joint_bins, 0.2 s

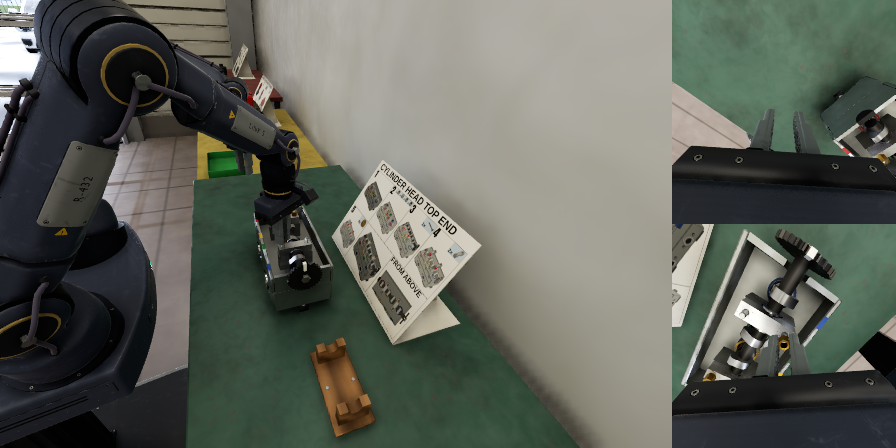R joints -23 40 -1 94 -22 55 -84, 472 -57 180, 0 0 -100, -87 -50 0, 12. L joints 26 28 29 96 -37 64 -132, 473 280 207, 0 0 -100, 49 -87 0, 23. Torso joints 577. Base. Camera 297 -611 629, 41 71 -58, 88 -46 5

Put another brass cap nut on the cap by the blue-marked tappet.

128 131 127 129 128 124 131 0 128 128 128 128 128 128 128 54 128 128 128 128
